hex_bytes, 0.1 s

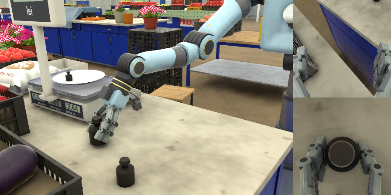R -159 378 720, -47 79 -38, -64 -1 77, 52. L 423 204 447, -85 47 -25, -17 20 96, 104. Camera 1262, -1 35 94, 100 3 0

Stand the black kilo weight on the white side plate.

8A681371E800800800967801800801800800800000
